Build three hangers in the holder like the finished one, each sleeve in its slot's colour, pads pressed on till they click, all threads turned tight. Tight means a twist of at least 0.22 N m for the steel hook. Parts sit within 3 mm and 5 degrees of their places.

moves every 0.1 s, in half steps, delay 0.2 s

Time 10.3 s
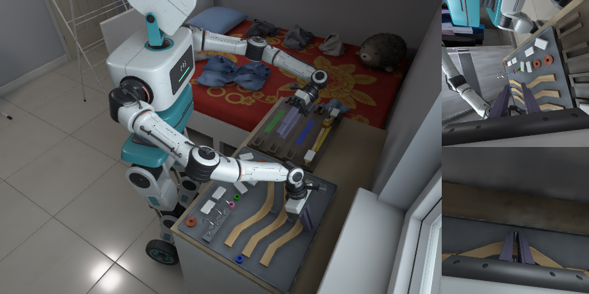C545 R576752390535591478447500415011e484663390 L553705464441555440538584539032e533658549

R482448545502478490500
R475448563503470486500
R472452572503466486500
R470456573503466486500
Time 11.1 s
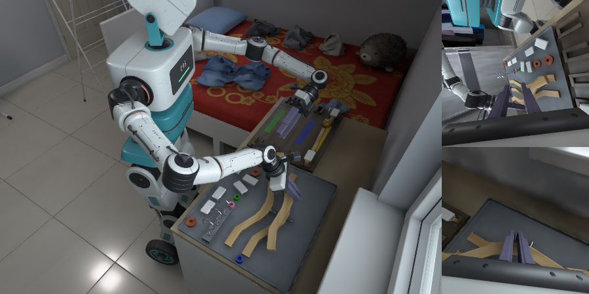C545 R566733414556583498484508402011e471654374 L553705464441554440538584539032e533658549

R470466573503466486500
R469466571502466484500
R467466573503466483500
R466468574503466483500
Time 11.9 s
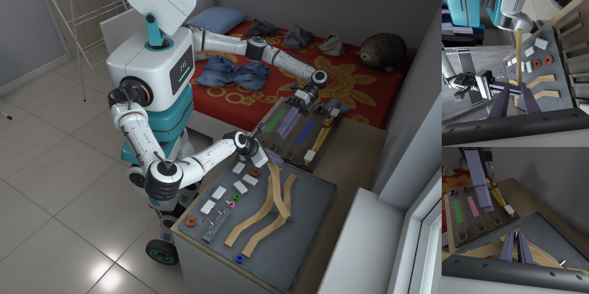C545 R551718447566567534539508408011e462653367 L553705464441554440538584539032e533658549

R465470573502468484500
R465472570502468484500
R469478560502472487500
R478482543503480492500
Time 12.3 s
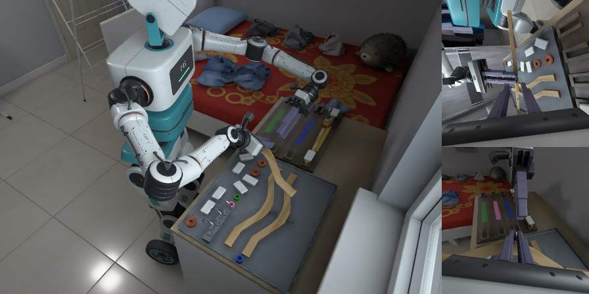C545 R542711465562557553564503423011e462653367 L553705464441555440538584539032e533658549

R488490522502490496500
hold
hold
R500500500
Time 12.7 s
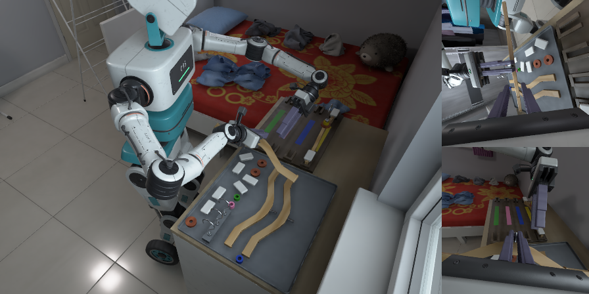C545 R539708471559554560571501429011e462653368 L553705464441555440538584539032e533658549

L499502499
L488512487
L474524475
L464532465
L461536460
L465532464
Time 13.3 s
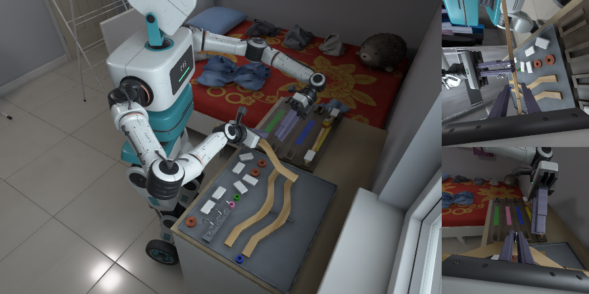C545 R539708471559554560571501429011e463653368 L550708461441555441538584539032e533659549

L472524474
L485514484
L494506494
hold
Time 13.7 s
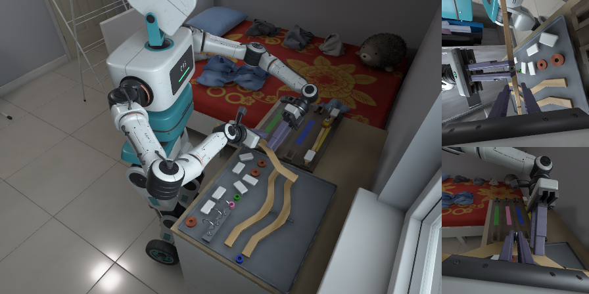C545 R539708471559554560571501429011e463653368 L542715453441554441538584539032e531664547

L501500501500500500468
hold
hold
hold
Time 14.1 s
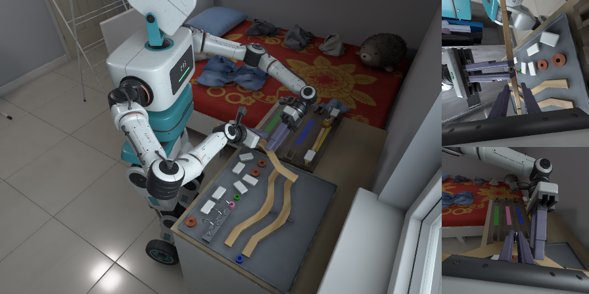C545 R539708471559554560571501429011e463653368 L542715453441554441538584539032e531664547

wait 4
R500500500500500500515
hold
hold
hold
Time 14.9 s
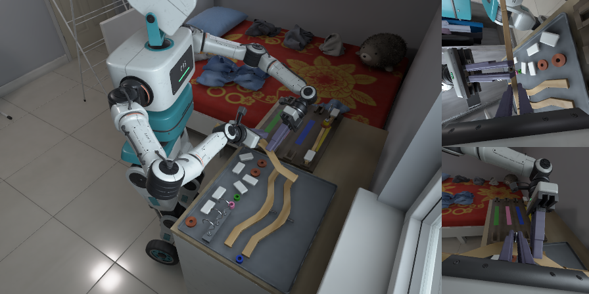C545 R539708471559554560571501429011e463653368 L542715453441555441538584539013e531664547

hold
hold
R493494493
R481482480
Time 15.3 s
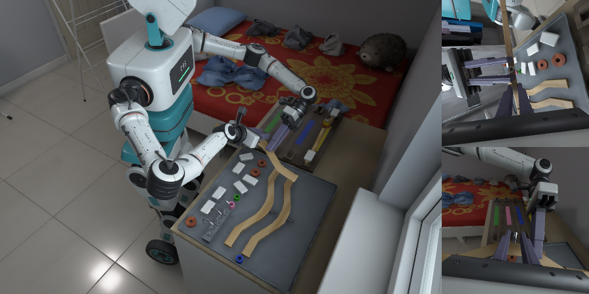C545 R539708471559554560571501429026e463653368 L542715453441555441538584539013e531664547

R471474473e465462478 L503496506501502499500
R469474471e462460478 L511492514502508493500
R482484470500504503500e469476485 L521494527502514487500e506478486
R501504469500510508500e486490491 L528498537503522483500
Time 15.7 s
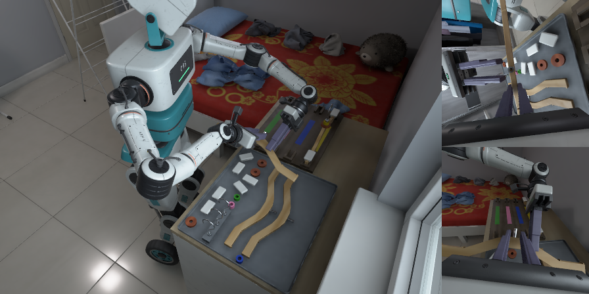C545 R534704466559554559571500429026e456647364 L543714454441556442542583538013e532663547

R515520464497518514500e500496497 L532502542505526479500
R524532452497524520500 L533506543503526477500
R525534448498528521500 L533506543503526477500
R524534447497530520500 L533508543503526477500
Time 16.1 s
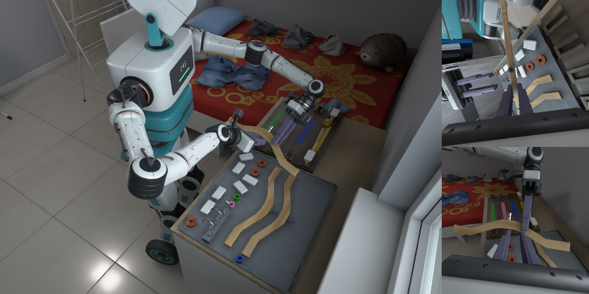C545 R536707457561561551560506421026e454645363 L549715463441567455560574530013e532658541

R524534447497530520500 L533510543505526476500
R524534447498528521500 L534510542505528476500
R524534444498530521500 L534510542505528479500
R524534444497530520500 L533510540505526479500
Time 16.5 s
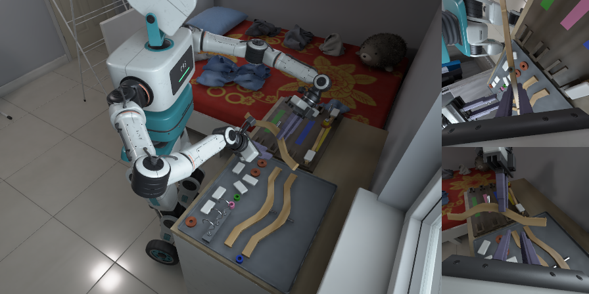C545 R542715445560571536540513409026e456645364 L557717473446578469578560517013e532654536

R521534447497528520500 L534510542503526477500
R521532447497528523500 L534510542503526477500
R521532447497530523500 L535512539503526477500
R521534447497530520500 L536512540505526476500e505480520
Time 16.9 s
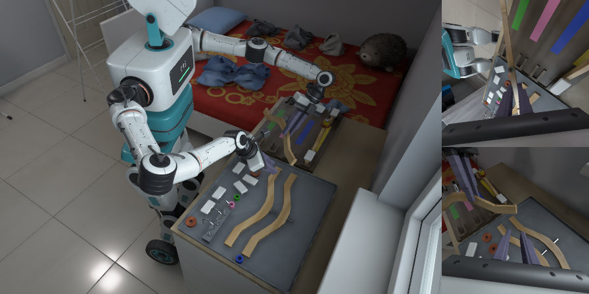C545 R547722433554581522516516403026e461645366 L565719482455587481589546501013e532652535

R521534447497528520500 L536512540505526476500e505480526
R520532445497528520500 L535512539503526477500e504484530
R518532447497530520500 L536512540503526477500
R519532448497530520500 L536512540503526477500
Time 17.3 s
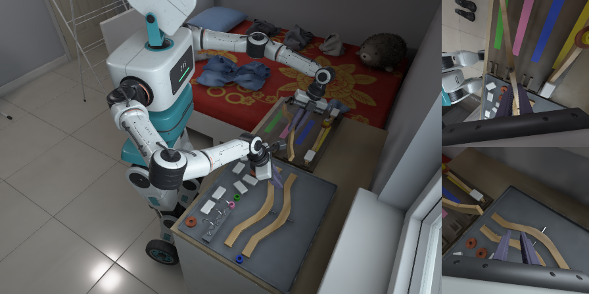C545 R551730421544590509491514401026e467645370 L572722491469595492594529483013e533648540

R519532448497528520500 L536514538503526477500
R519530448498528521500 L536514538503526477500
R518530449498530521500 L536514538505526479500
R518530449497530520500 L536516538505526479500
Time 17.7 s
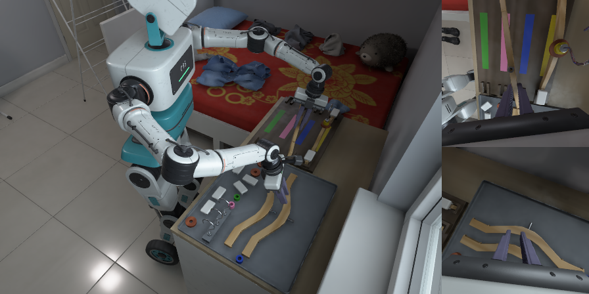C545 R556737409529596499467509406026e474647376 L581725500485599499592513464013e534646549

R518526455497526517500 L530520532503524480500
R513520465497520514500 L525520523502518484500
R508512479497512508500 L514516514502510490500
R503506492
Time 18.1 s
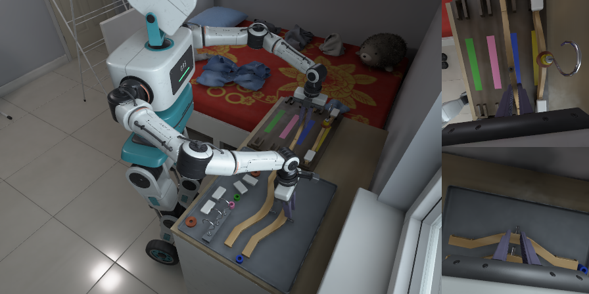C545 R559742400516598494450502413026e480650382 L587729507499600503586502449013e534646554

L500500500
hold
hold
R504516499500500500497 L503514500e499502496
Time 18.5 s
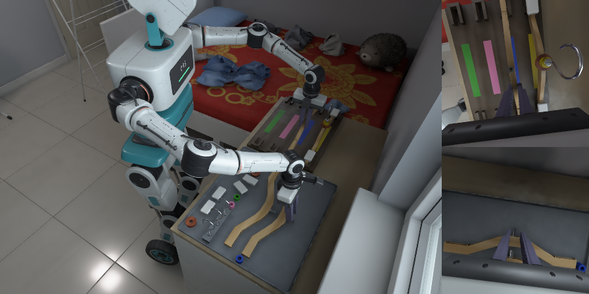C545 R560744399513599492447500415026e483652385 L588731508502600503585500447013e534647556

R507530499500500500497 L503526500e502508487
R506532500 L503526500
R503524500 L501518499
R500522500 L497514497
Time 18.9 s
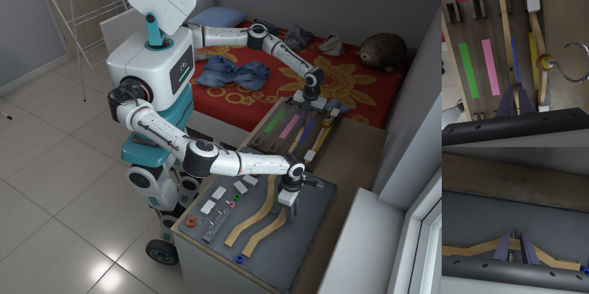C545 R561748398513599492447500415026e484654387 L589735508501600503585500447013e534648554

R500518500 L497510494499500501500
R500510500 L497512497496500501500
R500504500 L500512500496500501500
L500508503
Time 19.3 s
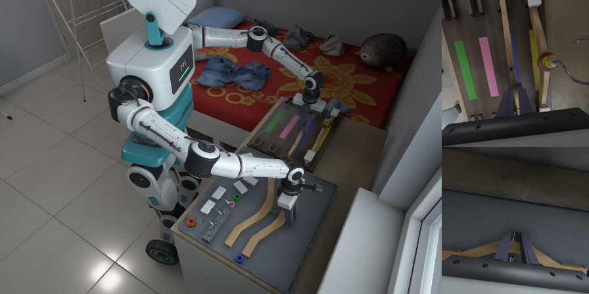C545 R561752398513599492447500415023e484656388 L588738507501600502585500447013e534650554

L501504501
hold
R500500500500500500477
L501502501501500499500
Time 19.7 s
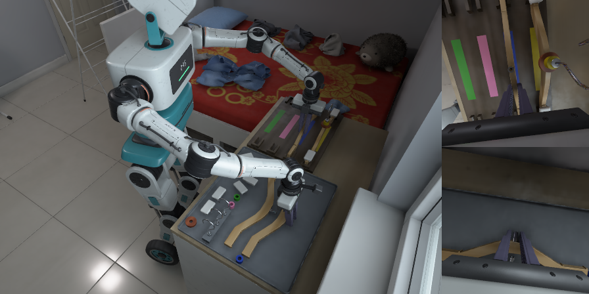C545 R561752398513599492447500415023e484657388 L588739507500600499585500447013e533651555

hold
hold
hold
hold
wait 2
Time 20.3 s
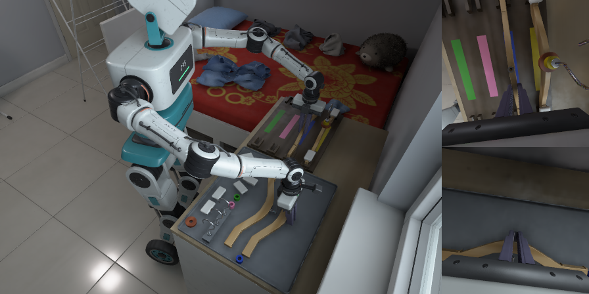C545 R561752398513599492447500415011e484657388 L588739507500600499585500447013e533651555

L501504501501500499519
hold
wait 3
L500498500
R497490506501498499500 L500484500
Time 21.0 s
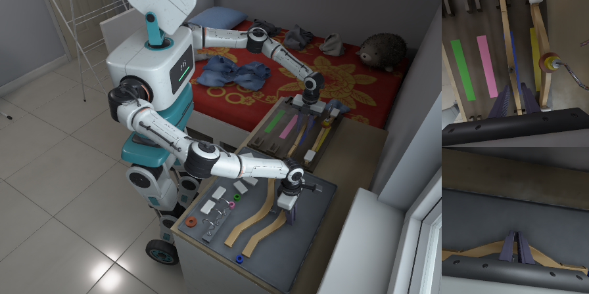C545 R561752398513599492447500415011e484657388 L588739507500600500585500447032e533651555

R494470517502492496500 L499462499500500503500
R492452532500482492500 L494438494500496506500
R488446548500472489500 L486422488498490510500
R483450560503468486500 L478424480498482516500
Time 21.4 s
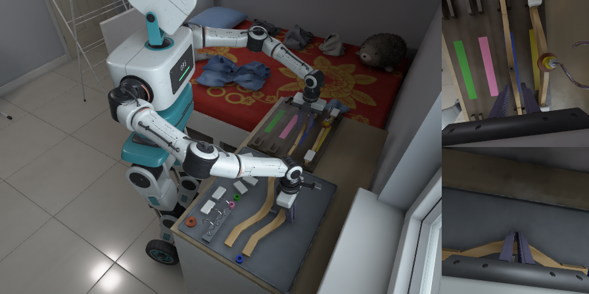C545 R560748401517598493451502413011e482653384 L588734507499600500585501447032e534648555

R482454565503468486500 L472440474498476521500
R483458563502466484500e479474478 L470456468498472524500e498488458
R485462565502466484500e481476483 L468466467498472524500e500492453
R483464566503466486500e483484486 L468474467497472525500
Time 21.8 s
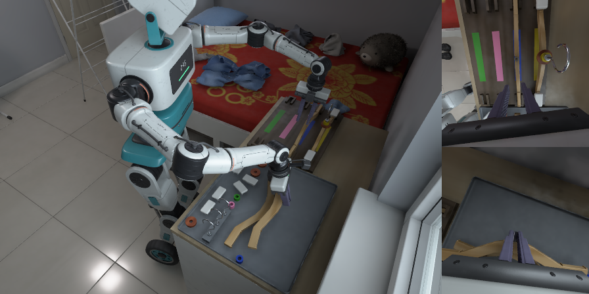C545 R556737414529596499475507404011e476646378 L583718502486599497591511461032e534643549

R482464565503466486500e486488488 L468478467497472525500
R482464565503466486500e487490490 L468482467498472524500
R480466566502466484500e489490491 L468486467498472524500
R480466566502466484500 L470486465497472525500
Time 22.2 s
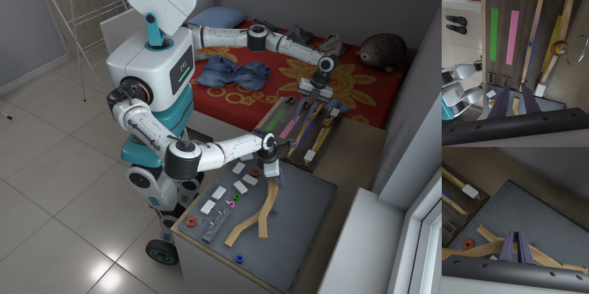C545 R553730427538592508499509400011e473643375 L577713496471595491594526478032e533643542

R480468566503468486500 L470488465497472525500
R480468566503466486500 L470488465498472524500
R480468566502466484500 L470488465498472524500
R480468566503466483500 L471490464497472525500
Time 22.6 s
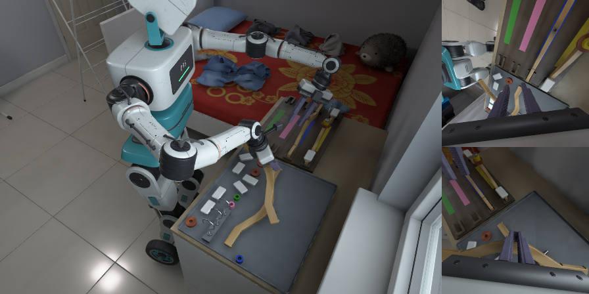C545 R548722444546586522529509405011e471641373 L569710487455587480589546500032e531647531

R480468566505466485500 L472492465497472525500e498514504
R477470566503466486500 L472492465498472524500e508512534
R477470566502466484500 L474492467498472524500
R480472560500470486500 L474490464497472525500
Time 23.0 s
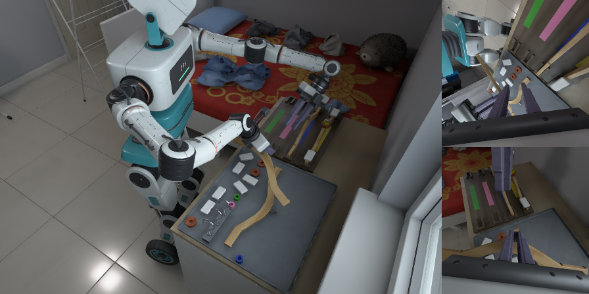C545 R543715458548580536554506416011e471641373 L563707479445577467576562518032e531650531

R483480546502476490500 L474492464497472525500
R489488529502486493500 L475494466495472524500
R495494513 L475492466495470524500
R500498503500498500500 L478494468497474523500
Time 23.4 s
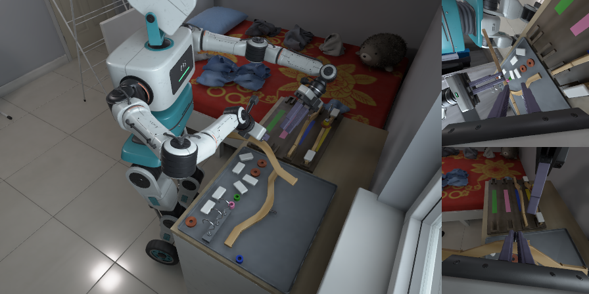C545 R539709470547575547570500429011e472640374 L557705471440565453558575531032e533654541

L482496476498480518500
L489498483500486511500
hold
hold
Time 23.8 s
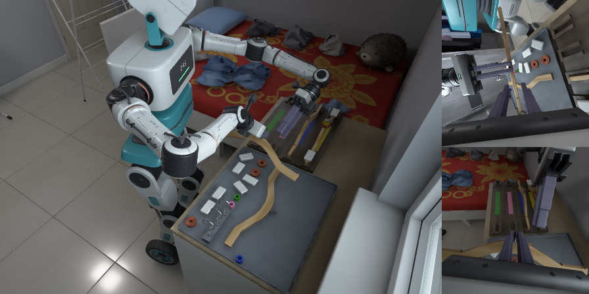C545 R539709471547574548572500430011e473640375 L553704465440556442541583538032e533658547

hold
hold
L488512487
L474524473
L465532464e494514503
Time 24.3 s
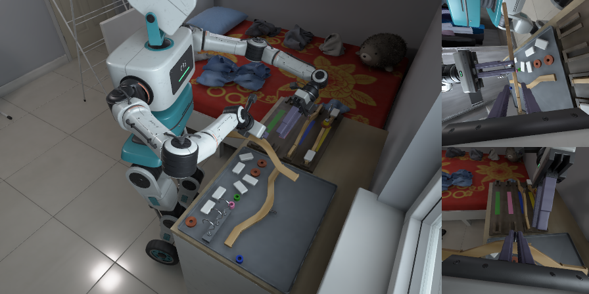C545 R539709471547574548571500430011e473640375 L552705464441555441538584539032e532659549

Re501494501 L463534461e496514498
L464532465e496514496
L474524473
L486514486497498500500
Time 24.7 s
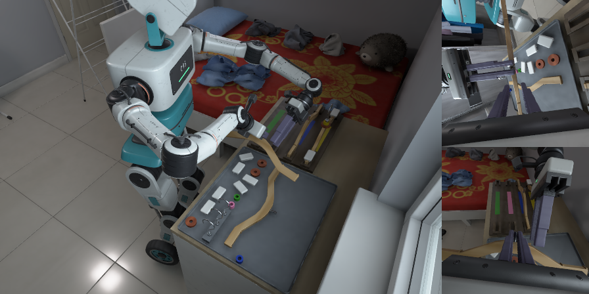C545 R539709471547574548571500430011e473639375 L545712456441555441538584539032e532663548

L494506494
L500502500500500500500
hold
hold
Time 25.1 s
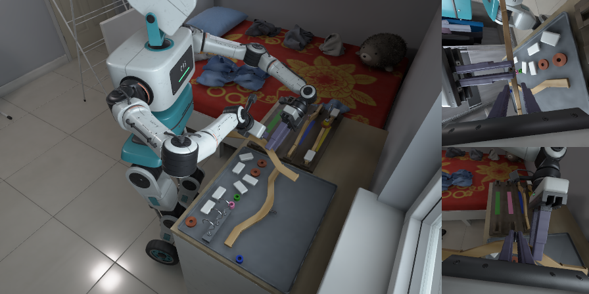C545 R539709471547574548571500430011e473639375 L542714453441554440538584538032e531664548

L500498500500500500468
hold
hold
hold
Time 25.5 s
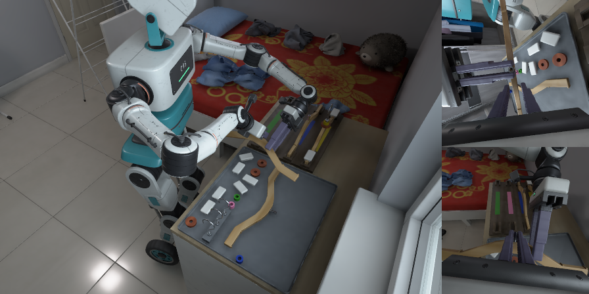C545 R539709471547574548571500430011e473639375 L542714453441554440538584539031e531664547

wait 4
R500500500500500500515
hold
hold
L500500500
hold
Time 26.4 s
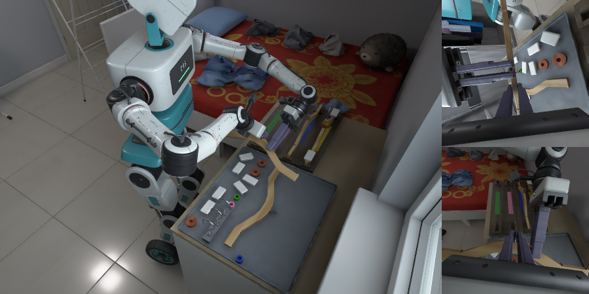C545 R539709471547574548571500430019e473639375 L542714453441554440538584538013e531664548

hold
R492492494
R481474483
R476462475 L503496506500502497500
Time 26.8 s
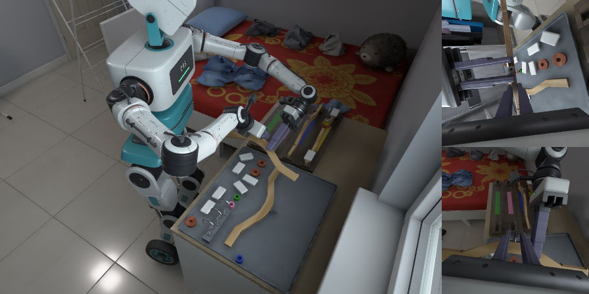C545 R538708470547574548571500430026e472639374 L542715453441554440538584538013e531664548

R476464475501502501500 L508494517502508493500
R486482474500506506500 L515494533502514487500
R499508470498514510500 L517498544503522483500
R509526463497524514500 L522502551505526479500
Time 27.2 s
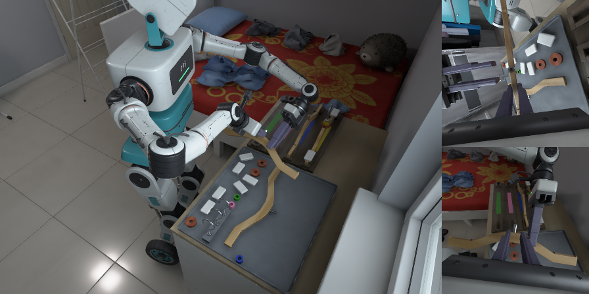C545 R534701465547575547570501428026e465635370 L543714457441558444545581536013e532662548

R512536455498528518500 L522506551505526479500
R511540451498532518500 L519508551505526479500
R511540448497532520500e506500503 L519508551503528477500e504474502
R511538448497532520500e507498504 L520510550503528477500
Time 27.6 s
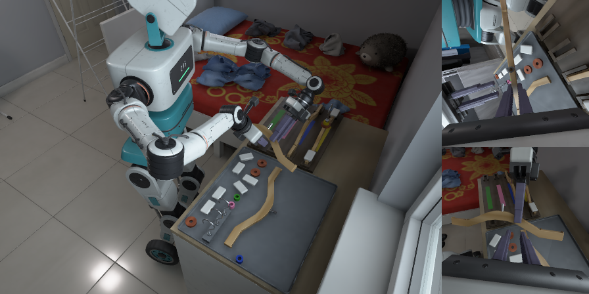C545 R536709455546581536553508415026e465637370 L548715468442569458565571528013e533658547

R511536448498532518500e506504503 L523510550503526477500
R510538449497532520500e511506506 L522510549503526477500
R510538449497532520500e514506509 L520510550506526477500
R510540449497532520500e514508509 L520512550506526477500
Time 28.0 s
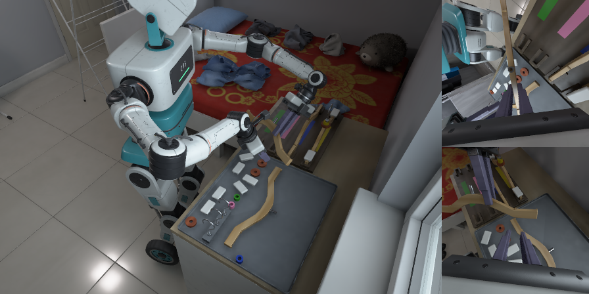C545 R539717443540589524529512405026e467637371 L553717479448580471581557513013e533653549

R510538449497532520500e515510510 L523512550503526477500
R508536451498532518500e517508512 L523512547503528477500
R508536451498532518500 L524512549505526479500
R510536449497532520500 L523512547505526479500
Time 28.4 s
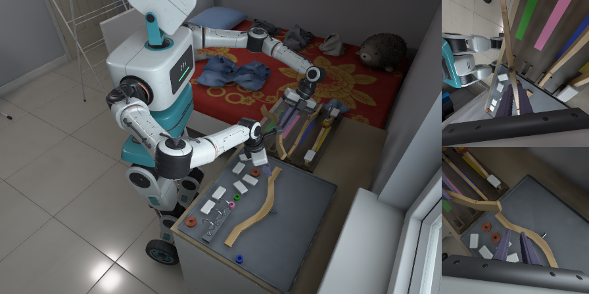C545 R541726432530594513503513401026e470639373 L558720490458590484591542497013e534649554

R508538451497532520500 L523512547503526477500
R507538452497532520500 L523512547503526477500
R507536452497532520500 L523512547503526477500
R507536452498532518500 L525514546503528477500
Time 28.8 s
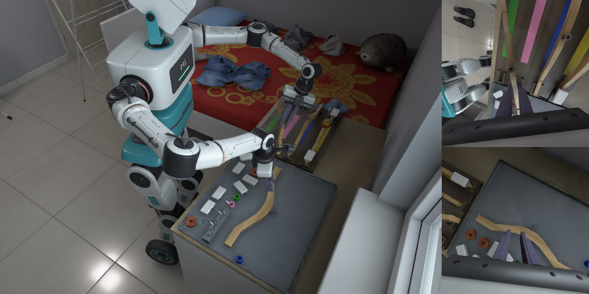C545 R543733422519598506479510403026e473641375 L562722500471595493594528481013e533647560

R509536452498532518500 L523514547505528479500
R507532458497528517500 L523516547506526477500
R505524468497522514500 L525518546505524476500
R503514477498514507500 L520520539503522480500
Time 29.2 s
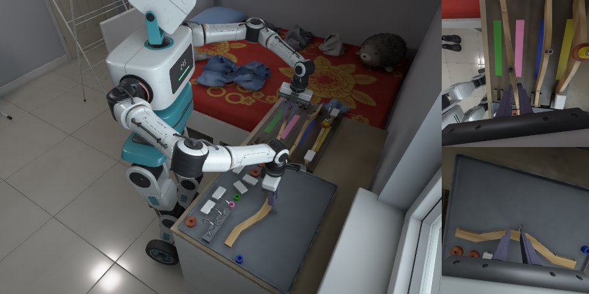C545 R545741412505600502455504411026e478646379 L567726510487599500591512461013e532646568

R502506490499506501500 L516520529503518486500e492496527
Re501496501 L508516517500510492500
R500500500500500500500 L504504507500504497500
hold
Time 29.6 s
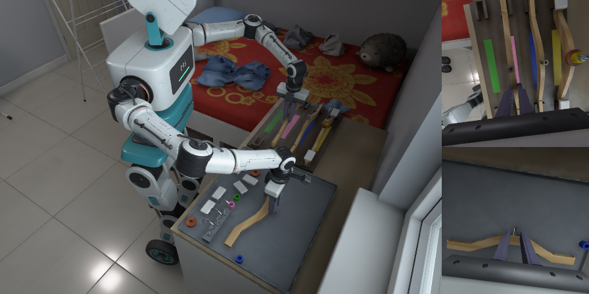C545 R545744408500600500447500415026e480649382 L572731518501600503585501447013e530645576

hold
hold
R503514500500500500497 L499514499
R504530499500500500497 L499528499
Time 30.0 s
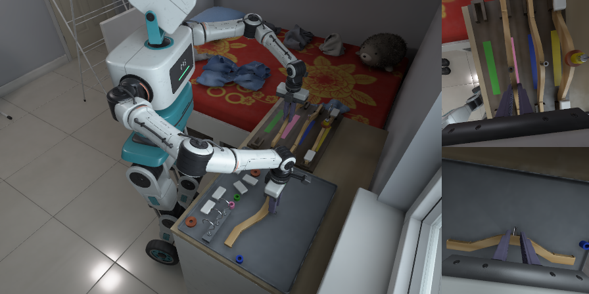C545 R545744408500600500447500415026e480648382 L572731519501600503585501447013e529645576

R503532500 L499528499501500499500
R500524500 L499520499
R500520500 L496514498500500500500
R500518500 L496510496499500501500
